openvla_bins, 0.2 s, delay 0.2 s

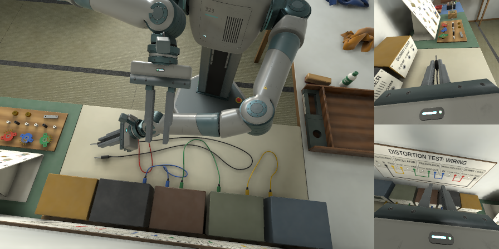R -69 30 524, -9 98 19, -99 -10 4, 28. L -334 71 892, -86 29 43, -9 -90 42, 13. Camera 925, 1 -41 -91

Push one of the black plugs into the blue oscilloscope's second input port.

128 128 128 128 128 128 55 159 126 115 135 132 136 0
